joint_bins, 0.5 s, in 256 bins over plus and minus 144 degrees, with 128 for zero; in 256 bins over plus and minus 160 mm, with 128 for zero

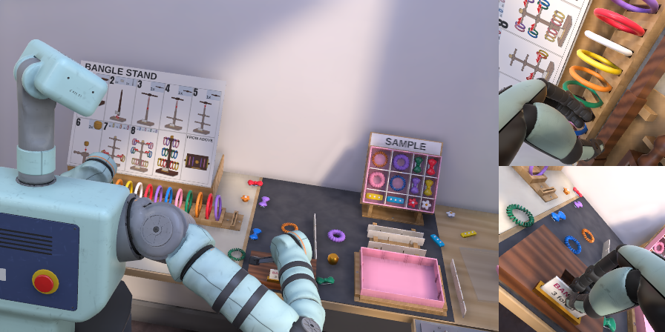R joints -33 60 27 127 64 -51 33, 349 -466 788, 11 -1 -99, 99 -4 11, 0, tips 13 33 104, 19 42 106, 4 44 105. L joints 48 11 -41 105 43 -140 93, 510 54 796, 5 34 -94, -100 2 -5, 25, tips 13 -20 104, 18 -58 106, 4 -59 105. Torso joints 172. Base. Camera -799 -447 1801, 84 7 -53, 13 -99 9

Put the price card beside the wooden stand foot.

128 128 128 128 128 128 128 13 127 117 132 129 136 131 128 134 130 128 128 128 128 128 128 128 81 128 128 128 128 128 128 128 128 128 128 128 128 128
